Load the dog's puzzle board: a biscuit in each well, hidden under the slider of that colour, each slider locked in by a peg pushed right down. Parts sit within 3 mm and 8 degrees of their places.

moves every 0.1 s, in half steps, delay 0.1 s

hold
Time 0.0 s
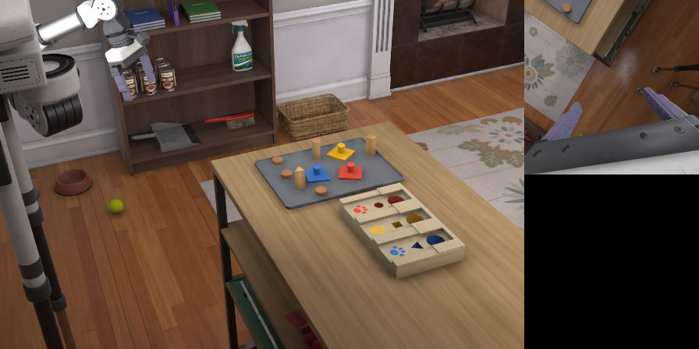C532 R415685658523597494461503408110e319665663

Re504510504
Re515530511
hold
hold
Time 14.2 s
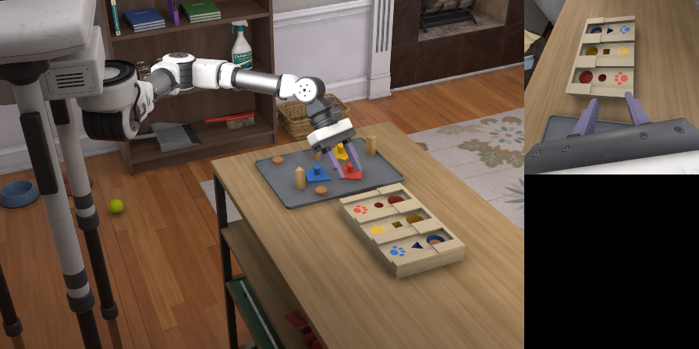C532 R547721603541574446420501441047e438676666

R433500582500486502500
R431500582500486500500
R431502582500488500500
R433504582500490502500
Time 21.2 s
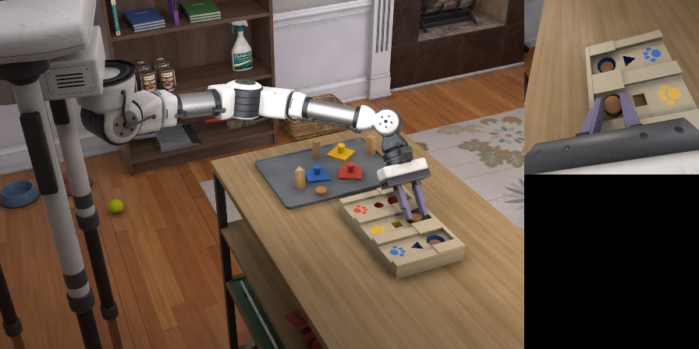C532 R583734569523574437406500466029e484683634

hold
hold
hold
hold
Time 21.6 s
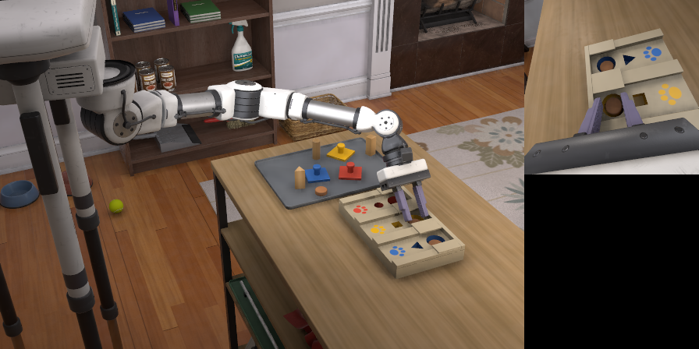C532 R583734569523574437406500466033e484684634

hold
R500484500
R498470502500498500513
R490468509502496502500
R481476515502492502500
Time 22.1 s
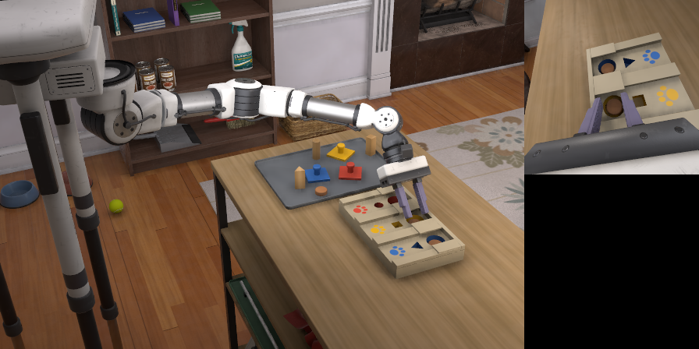C532 R583731569524574437406500465033e483682634

R468482528504488502500
R452486543506482502500
R437490554508476504500
R429492560508470506500
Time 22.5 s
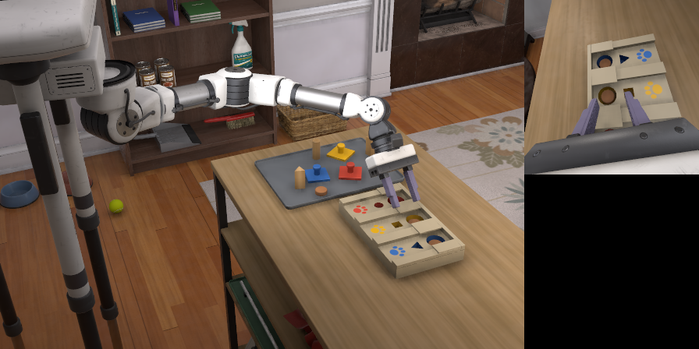C532 R576726575528576442410500457046e476677644

R427496562508468508500
R427500562509466510500
R427502562511466509500
R429502562511466509500
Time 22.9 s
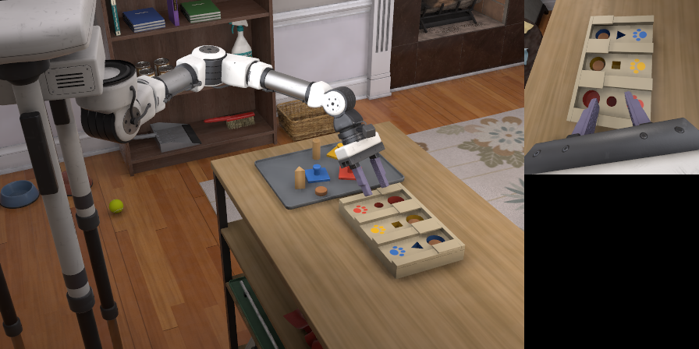C532 R561725589537581455423500436046e459668658

R427504562509466510500
R427508562507468510500
R433514558505472510500
R443518549505478510500
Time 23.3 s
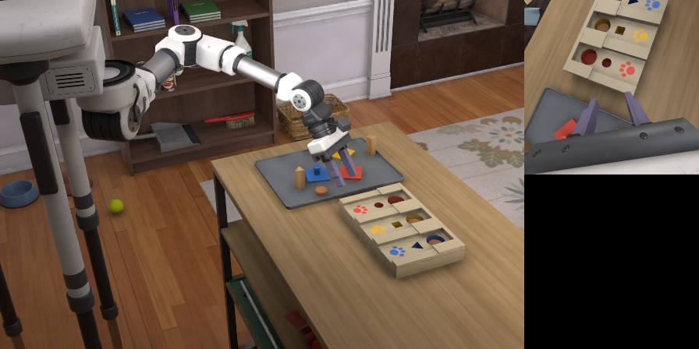C532 R545726603541586471442501419046e444657665

R456522539504484508500
R470524528502488504500
R481526515500492504500
R490524507500494502500
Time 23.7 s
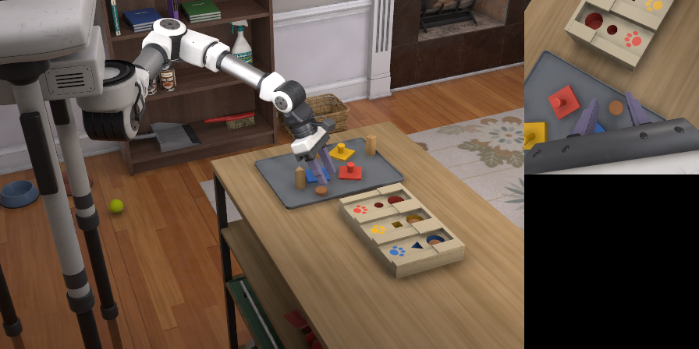C532 R535731612540589479454500411046e435654667

R498516502
hold
hold
hold
